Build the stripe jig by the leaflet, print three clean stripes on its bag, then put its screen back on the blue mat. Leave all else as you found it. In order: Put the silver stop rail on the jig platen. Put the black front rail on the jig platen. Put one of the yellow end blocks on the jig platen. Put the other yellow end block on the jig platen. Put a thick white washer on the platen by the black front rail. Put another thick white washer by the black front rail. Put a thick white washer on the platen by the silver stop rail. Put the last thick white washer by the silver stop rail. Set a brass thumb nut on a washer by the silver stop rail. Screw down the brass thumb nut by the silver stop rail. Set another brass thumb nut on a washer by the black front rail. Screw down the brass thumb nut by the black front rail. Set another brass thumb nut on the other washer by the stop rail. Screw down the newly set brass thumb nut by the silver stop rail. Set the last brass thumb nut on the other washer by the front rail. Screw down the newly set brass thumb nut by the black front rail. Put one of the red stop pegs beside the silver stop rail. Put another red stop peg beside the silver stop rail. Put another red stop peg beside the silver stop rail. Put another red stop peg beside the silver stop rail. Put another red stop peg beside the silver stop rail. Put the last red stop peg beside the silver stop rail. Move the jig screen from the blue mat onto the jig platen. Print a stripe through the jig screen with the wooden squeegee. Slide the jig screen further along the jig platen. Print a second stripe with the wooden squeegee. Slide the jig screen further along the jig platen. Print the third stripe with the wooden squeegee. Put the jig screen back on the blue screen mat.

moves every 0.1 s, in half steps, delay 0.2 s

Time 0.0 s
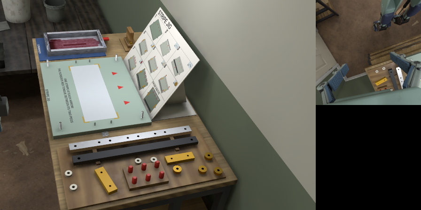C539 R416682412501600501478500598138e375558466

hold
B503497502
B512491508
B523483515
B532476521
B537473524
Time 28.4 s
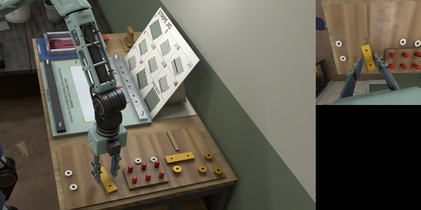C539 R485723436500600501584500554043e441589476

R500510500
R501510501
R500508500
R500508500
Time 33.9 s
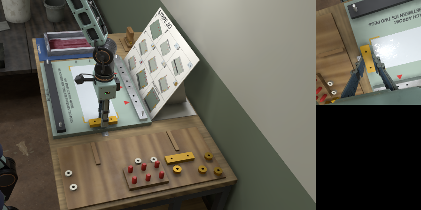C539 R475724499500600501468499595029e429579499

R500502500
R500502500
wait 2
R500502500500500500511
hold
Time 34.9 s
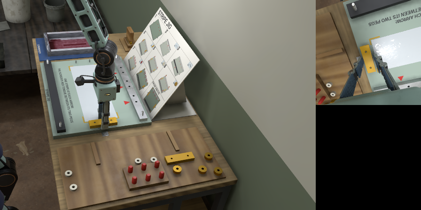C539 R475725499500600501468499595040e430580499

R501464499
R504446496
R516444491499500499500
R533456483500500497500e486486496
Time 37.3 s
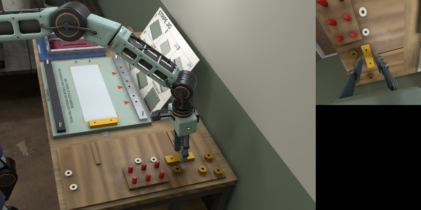C539 R544721465513599506467499594043e455619474

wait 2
R501502501
R501506501500502497500
R501510501
R501508501500500500500
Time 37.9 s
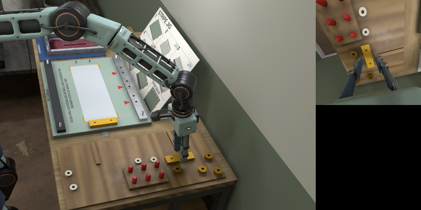C539 R544721465513599506467499594043e455619474

R501510501
R500510500
R499510499
R500508500
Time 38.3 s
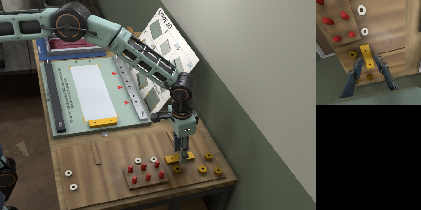C539 R544723466513599506468499595043e455620474

R500508500
R500508500
R500508500
R500506500
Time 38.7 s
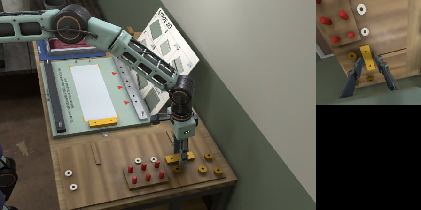C539 R544725465513599506468499595043e455621474

hold
R500500500500500500460
R500500500500500500460
R500500500500500500460
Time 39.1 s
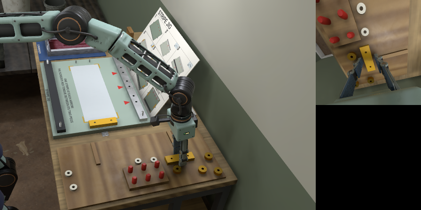C539 R544727465513599506468499595043e455622474

hold
hold
hold
hold
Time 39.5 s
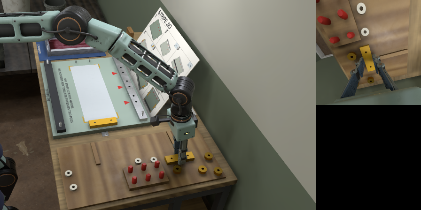C539 R544727465513599506468499595029e455622474

hold
R500488500
R500472500
R498448504
R492432509
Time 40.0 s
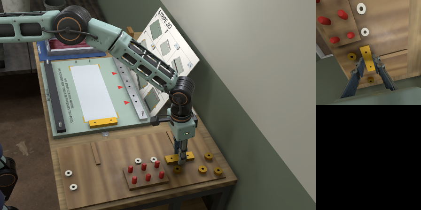C539 R544726465513599506468499595029e455621474

R480432526
R464450543
R448474565e469432552
R436488581
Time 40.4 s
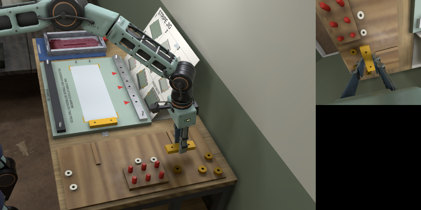C539 R542713468514599506468499595029e452610476

R427496592
R424498595
R422500596
R425500596
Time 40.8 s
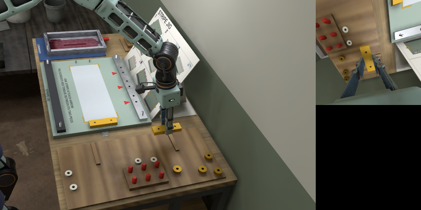C539 R529709485514599505468499595029e444595488

R422500599
R422498596
R424498595
R422500596
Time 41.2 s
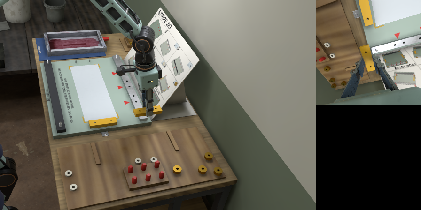C539 R511710506514599505468499595029e434585499

R422500596
R424500595
R425498596e446490557
R424500598
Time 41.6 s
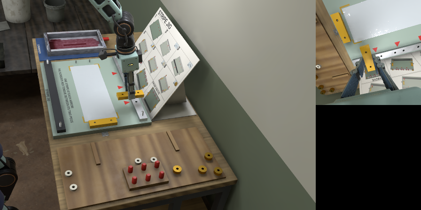C539 R494710527514599505468499595029e423579511

R424500595
R422500596
R424498598
R425498596
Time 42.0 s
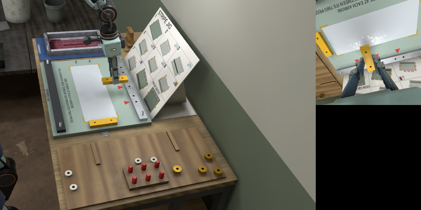C539 R478710548513599505468499595029e411578522

R424500595
R422500596
R424500595
R427500592
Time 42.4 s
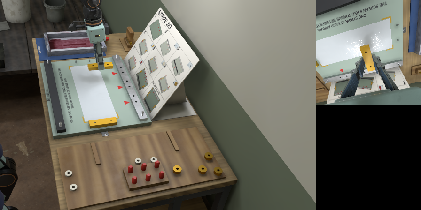C539 R461709569513599505468499595029e399578532

R438508580
R453518561
R468530539
R480540523
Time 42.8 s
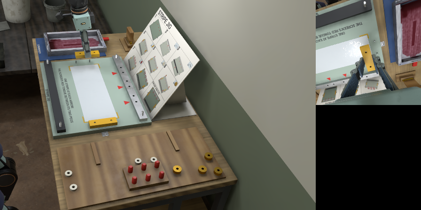C539 R445710589513599505468500595029e388582541

R491536511
R498526504
R501512499
R501504499
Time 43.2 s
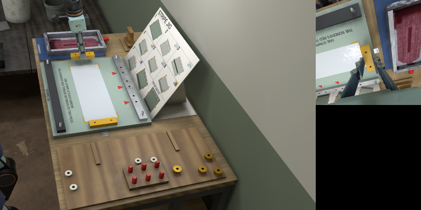C539 R440717595513599505468500595029e387588545

hold
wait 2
R500500500
R500502503
R500506503
